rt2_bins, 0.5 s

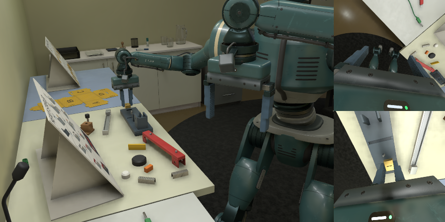R 141 -657 66, 1 0 -100, 87 -49 1, 23. L 470 27 275, 0 0 -100, 0 -100 0, 110. Base. Camera 995 284 524, -71 -60 -37, -63 78 -4

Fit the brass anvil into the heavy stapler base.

0 115 121 117 128 128 126 216 128 128 128 128 128 128 0 128 128 128
